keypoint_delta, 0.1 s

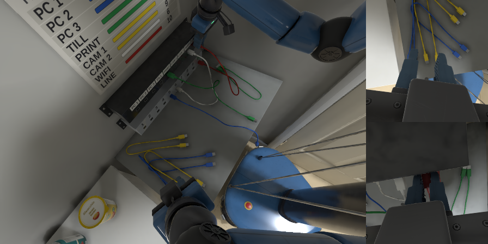R 4 438 535, -24 95 17, 58 0 81, 13. L -70 406 26, -30 87 39, 80 0 60, 28. Base. Camera 1464, -11 90 43, 99 13 0

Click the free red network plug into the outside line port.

R492503507506498511491499490 L497501503500501499500501499 B500500500
